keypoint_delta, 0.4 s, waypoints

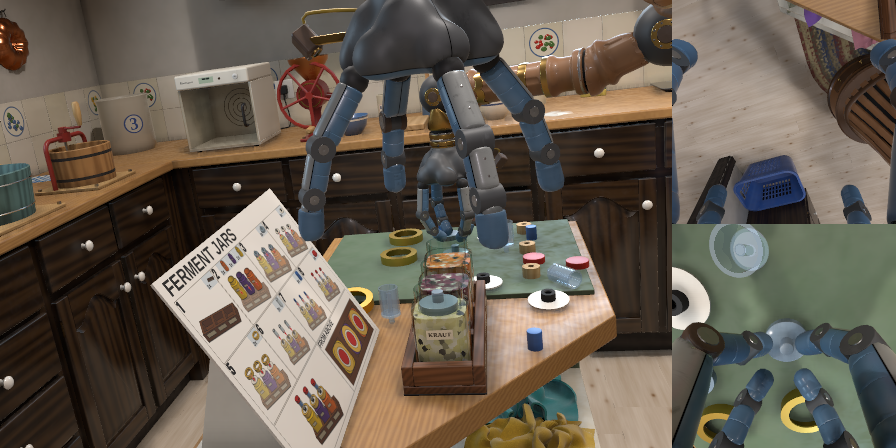R 188 424 1370, 0 100 0, -95 0 -32, 37, tips 0 -28 178, 28 0 179, 0 28 179, -28 0 179. L 66 146 577, 0 100 0, -24 0 97, 195, tips 0 110 179, 110 0 179, 0 -110 179, -110 0 179. Base. Camera 491, -4 26 96, 99 14 0

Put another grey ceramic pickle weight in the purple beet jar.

R499504498497499500505499502t500502500i498500500m500498500r502500500 L500500500500500500500500500 B500500500
